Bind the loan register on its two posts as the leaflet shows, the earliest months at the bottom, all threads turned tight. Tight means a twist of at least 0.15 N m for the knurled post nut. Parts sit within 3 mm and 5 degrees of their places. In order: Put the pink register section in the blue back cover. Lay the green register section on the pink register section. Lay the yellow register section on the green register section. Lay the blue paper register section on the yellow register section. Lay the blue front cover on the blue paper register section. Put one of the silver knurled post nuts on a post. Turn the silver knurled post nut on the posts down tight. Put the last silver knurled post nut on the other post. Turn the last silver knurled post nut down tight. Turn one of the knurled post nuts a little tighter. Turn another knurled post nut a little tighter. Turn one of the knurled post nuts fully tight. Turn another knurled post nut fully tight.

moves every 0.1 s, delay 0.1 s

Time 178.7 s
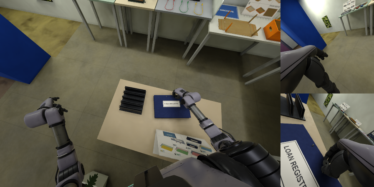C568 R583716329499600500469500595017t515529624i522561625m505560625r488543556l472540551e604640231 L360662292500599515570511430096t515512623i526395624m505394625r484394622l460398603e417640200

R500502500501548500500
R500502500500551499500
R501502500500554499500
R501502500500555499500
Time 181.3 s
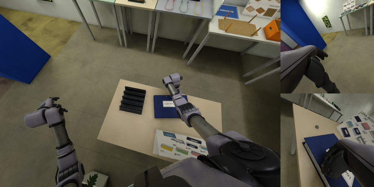C568 R584716328499600501549501413021t515526624i522562625m505561625r488543556l472540551e566638275 L360662292500599515570511430096t515512623i526395624m505394625r484394622l460398603e417640200

R500492500500479499500t500498500i500503500m500503500
R500495500500465500500t500494500i501508500m500509500r500499503l500499502
R500499500500452500500t500492501i501510500m500511500r500499505l501498505
R499501499500445500500t500494500r500499505l501497506
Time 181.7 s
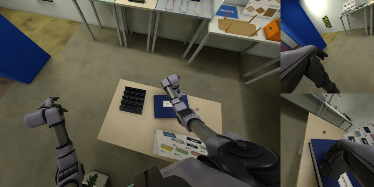C568 R584713328499600500574501433025t515525624i522565625m505565625r488543556l472540551e566643266 L360662292500599515570511430096t515512623i526395624m505394625r484394622l460398603e417640200

R499501499501443499500t500498500r500499505l500498505
R500500499501442499500r500499505l500499504
R501500500501442500500r500499504
R501500501501443500500r500499503
